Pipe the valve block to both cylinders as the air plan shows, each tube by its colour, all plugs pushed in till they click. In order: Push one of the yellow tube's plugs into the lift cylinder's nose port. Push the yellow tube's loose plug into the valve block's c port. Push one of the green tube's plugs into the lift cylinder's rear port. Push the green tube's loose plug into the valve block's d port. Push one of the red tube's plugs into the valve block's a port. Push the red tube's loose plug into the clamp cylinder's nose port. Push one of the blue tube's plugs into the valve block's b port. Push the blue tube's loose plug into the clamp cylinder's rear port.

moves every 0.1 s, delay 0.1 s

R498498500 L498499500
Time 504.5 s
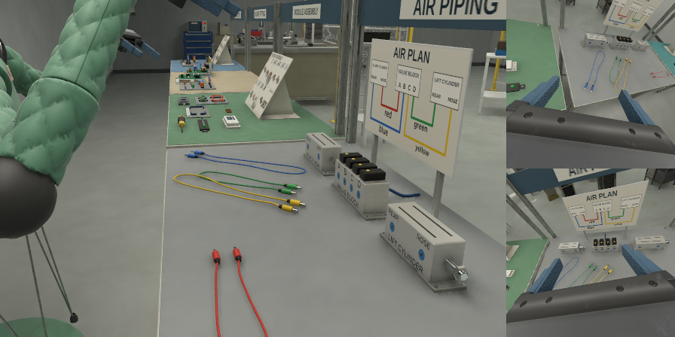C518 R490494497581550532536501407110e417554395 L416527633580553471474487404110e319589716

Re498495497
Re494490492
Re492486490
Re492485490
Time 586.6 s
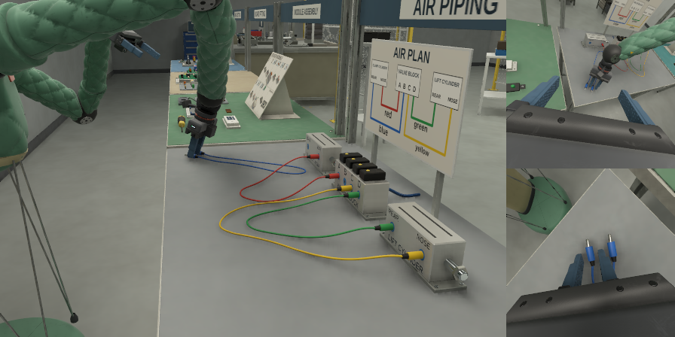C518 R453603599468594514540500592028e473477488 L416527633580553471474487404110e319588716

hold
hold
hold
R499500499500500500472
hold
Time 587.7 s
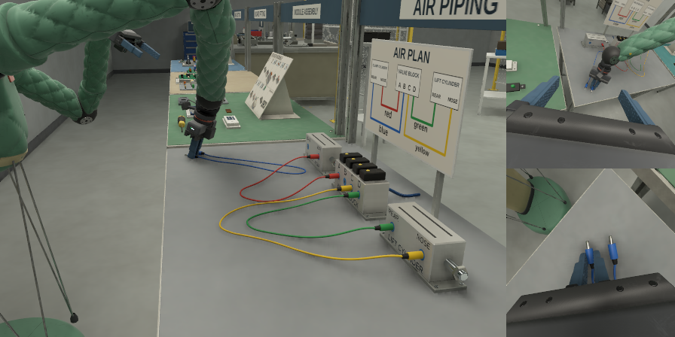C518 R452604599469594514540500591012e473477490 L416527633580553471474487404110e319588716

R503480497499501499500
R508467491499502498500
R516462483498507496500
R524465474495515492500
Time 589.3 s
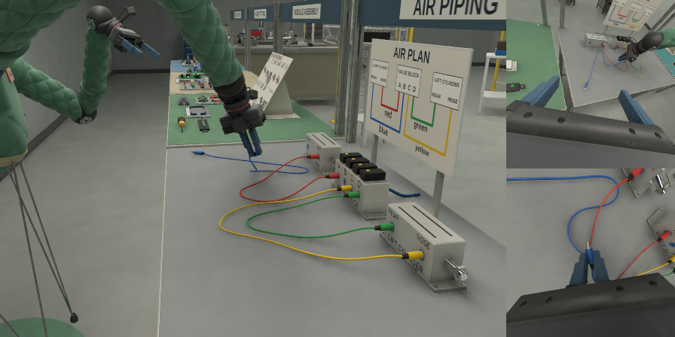C518 R506585541534594509589471465012e451461440 L416527633580553471474487404110e319588716

R542498456512535499500
R543499456513535501500e495518481
R543502459513534503500e499514490
R543506464513534504500
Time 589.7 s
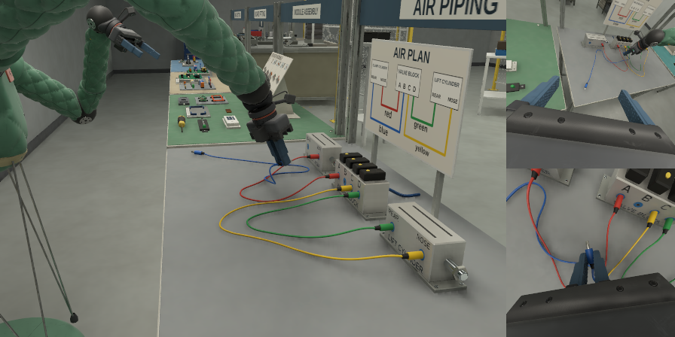C518 R525586523538592507560482422012e446471426 L416527632580553471474487404110e319588716

R539513472511530505500
R533517480509524505500
R525515489506517504500
R517510496503510502500
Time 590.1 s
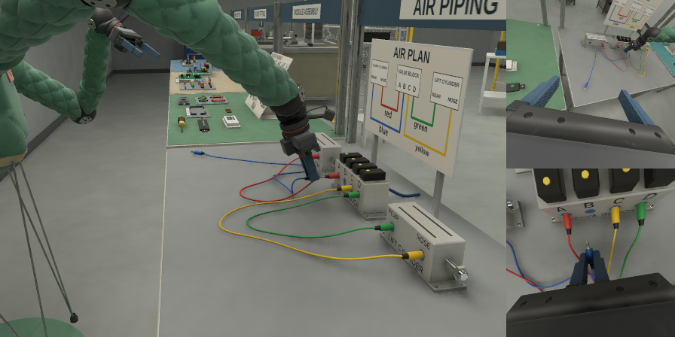C518 R541593511533594507524499403012e448477425 L416527633580553471474487404110e319588716

R512503500501505501500
R508500500
R505498501
R504498501
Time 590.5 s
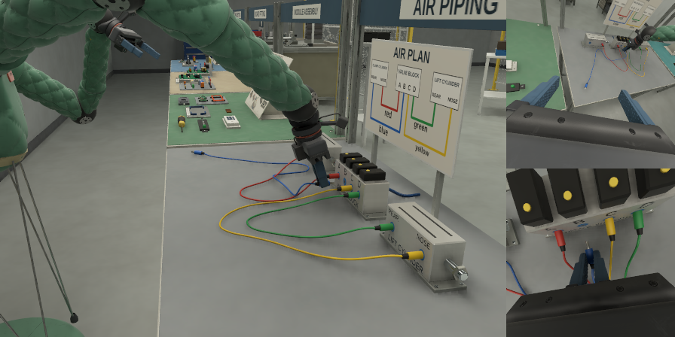C518 R546595511532595507517501402012e451478429 L416527633580553471474487404110e319588716

R503497501
R501498500
hold
R499498500
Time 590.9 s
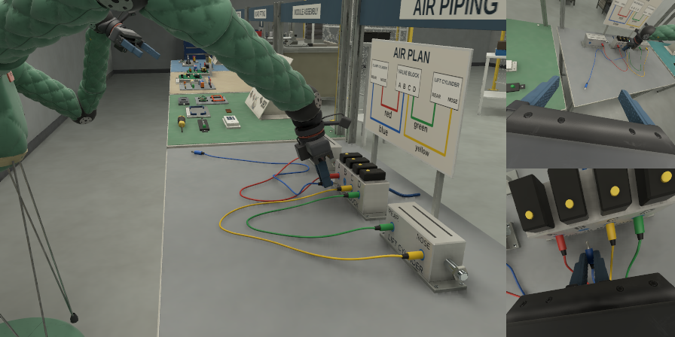C518 R548595511532595507517501402012e452478430 L416527633580553471474487404110e319588716

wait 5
R497497500
hold
hold
hold
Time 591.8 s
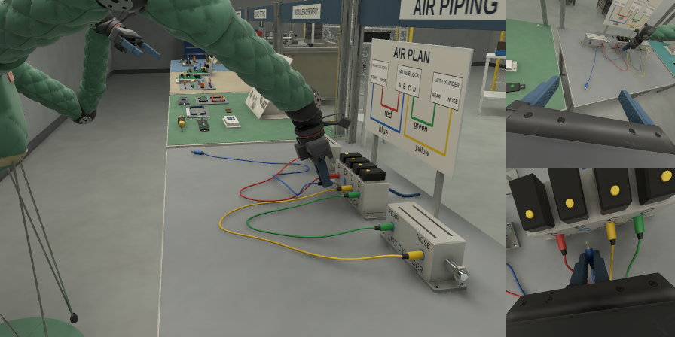C518 R548595511532595507518501402012e452478430 L416527633580553471474487404110e319588716

R500498501
R502498501
R503498501
R503498501
R503498501500500499500
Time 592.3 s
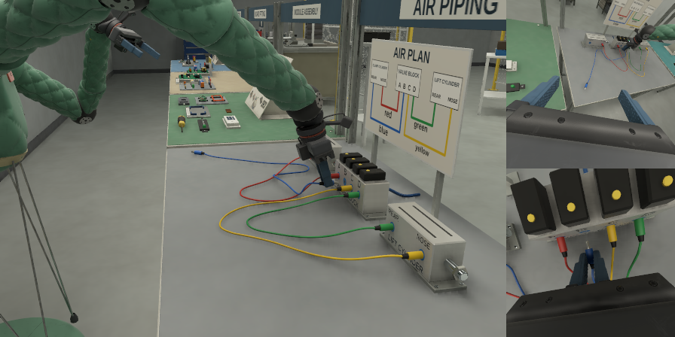C518 R549595512532595507518501402012e453478431 L416527633580553471474487404110e319588716

R503497501
R504497501500500499500
R504497501
R503498501
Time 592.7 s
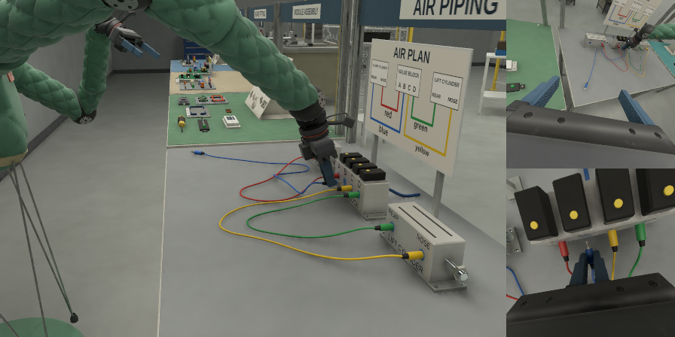C518 R551595512533594507518501402012e453478432 L416527633580553471474487404110e319588716

R503498501
R504497501
R504497501
R505498501
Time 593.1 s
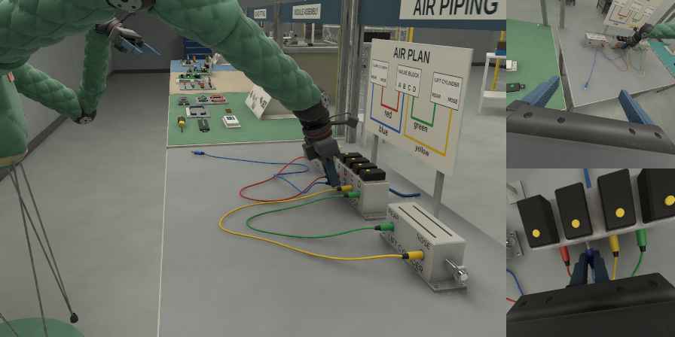C518 R553595513532594507518501402012e454478434 L416527633580553471474487404110e319588716

R505499501
R505499501
R504499501
R505499501
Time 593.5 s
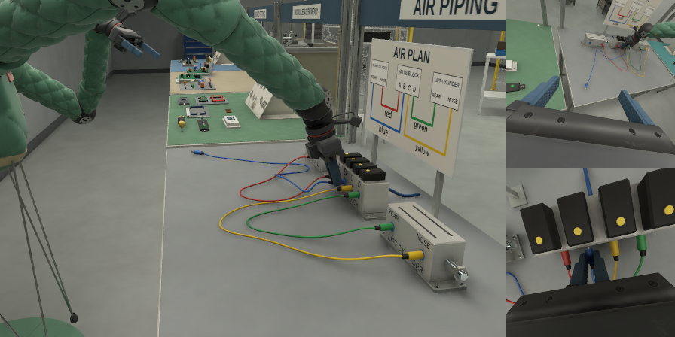C518 R555595513533594507518501402012e455478435 L416527633580553471474487404110e319588716

R506499501
R506499501
R506499501
R505499501
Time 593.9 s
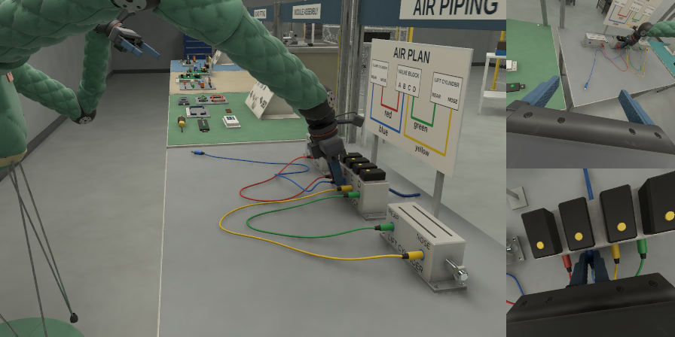C518 R556595513532595507518501402012e456478436 L416527633580553471474487404110e319588715

R507499501
R499499500500500500500
R499499500500500499500
hold
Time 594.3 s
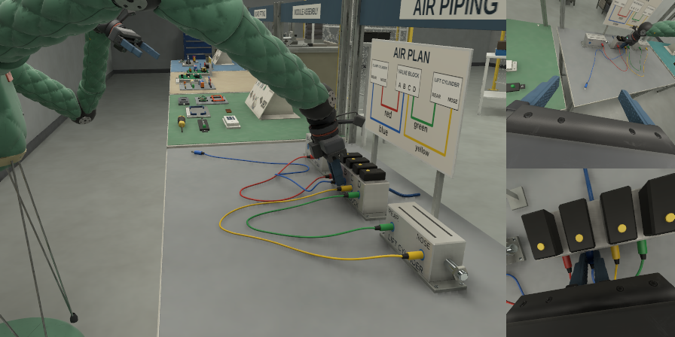C518 R556594513531595506518501402012e456478437 L416527633580553471474487404110e319588715

R499499501500500499500
hold
hold
hold
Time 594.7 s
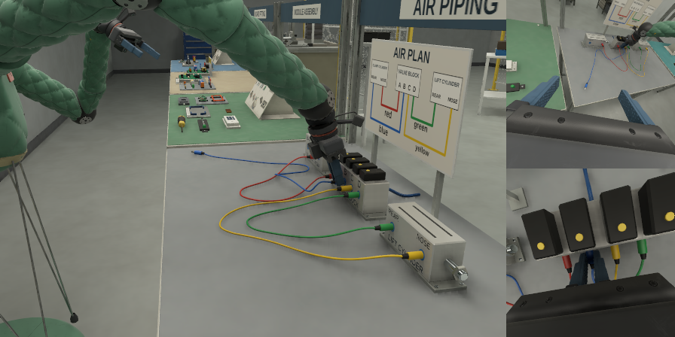C518 R556595513532594506517500402012e456478437 L416527633580553471474487404110e319588716

R499499500500500499500
R497499500
hold
hold
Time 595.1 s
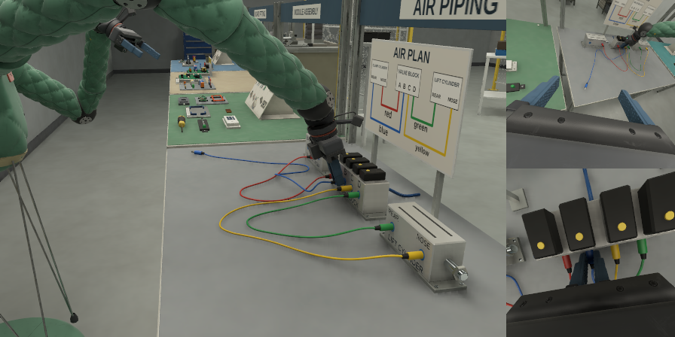C518 R556595513534594506517500401012e456478436 L416527633580553471474487404110e319588716

R498498500500500500500
hold
hold
hold
R498498500500500500516
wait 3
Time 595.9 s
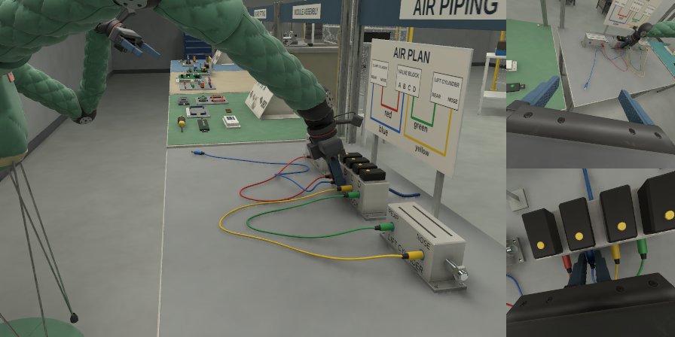C518 R556595513534594506517500401026e456477436 L416527633580553471474487404110e319588716

R499495500
R498491500
R495485501500499500500
R489477504499497500500
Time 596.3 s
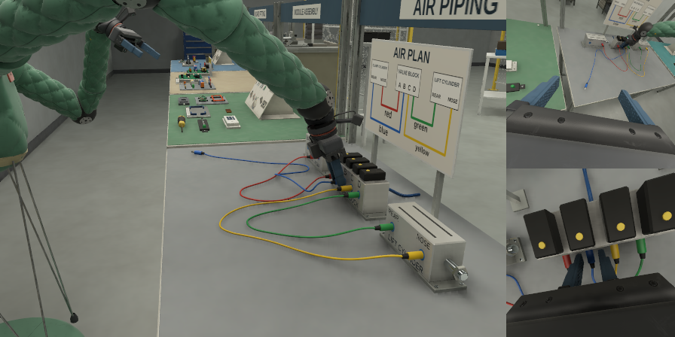C518 R556593513534594506517500401028e455477436 L416527633580553471474487404110e319588716

R481473511498494499500
R472476519496488497500
R465484527493481495500
R459492536490474494500e503486514
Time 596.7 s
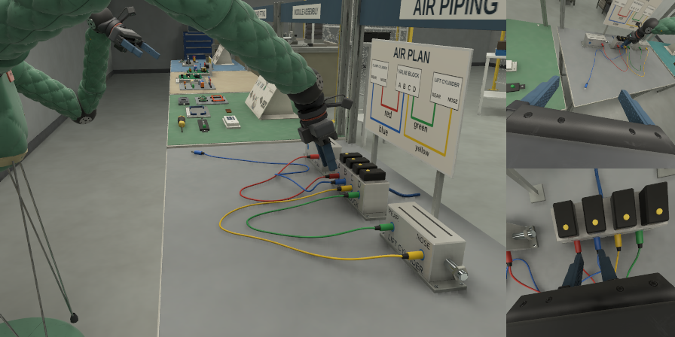C518 R549584517535593507527497404028e452472433 L416527632580553471474487404110e318588716

R455497543488469494500e507485522
R454499545487467495500e510482530
R455498546486467497500e511479535
R454498546486466499500e512480541
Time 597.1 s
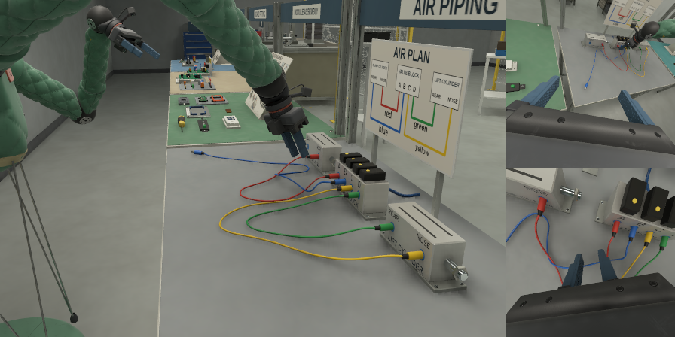C518 R531583535540591507563478426028e452465439 L416527633580553471474487404110e319588716

R453499547487465501500
R454499547488465503500
R454499547489465504500
R454499548490465506500e514495542
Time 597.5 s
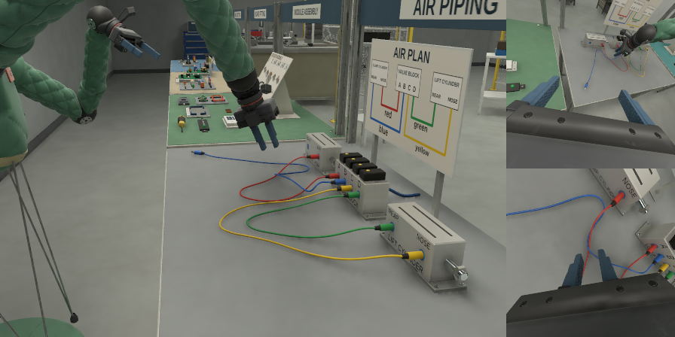C518 R512583554536593509590468472028e455455455 L416527633580553471474487404110e319588716

R453499549491464508500e518512531
R452499548493463511500e518517528
R452500547495463513500e517517531
R451499549497462514500e518519533
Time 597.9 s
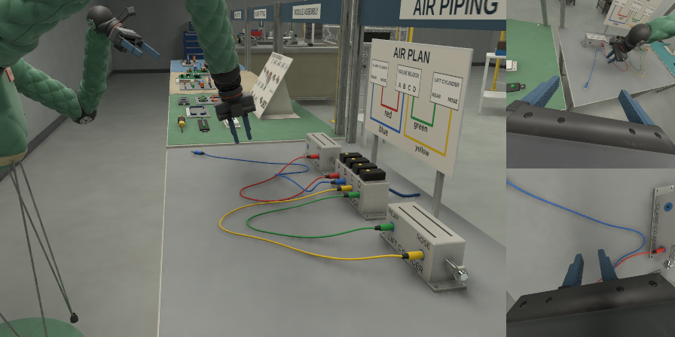C518 R492583575520597511594478526028e460455468 L416527633580553471474487404110e319588715

R452501548500462515500e521529530
R454504545503463517500e521532530
R457509540505466518500e521538529
R465513531506473515500
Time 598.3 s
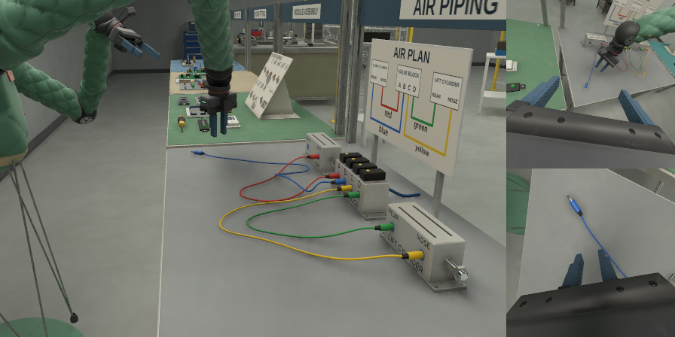C518 R472585595492599512568497573028e467464480 L416527633580553471474487404110e319588715

R474515523506480512500
R485510513505488508500e510526513
R491506506503494505500e506515510
R496501502e503507507
